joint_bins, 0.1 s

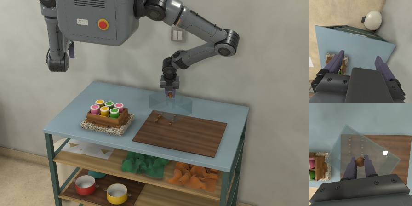R joints 29 61 -87 119 -19 -52 -86, 302 -231 206, 34 6 -94, 20 -98 0, 25. L joints -2 3 22 105 14 -105 57, 386 417 277, 1 -1 -100, 100 3 0, 94. Torso joints 772. Base. Camera -1598 -791 1288, 82 28 -50, 32 -95 0

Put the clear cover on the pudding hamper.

128 117 129 131 120 117 130 39 128 128 128 128 128 128 128 255 128 128 128 128
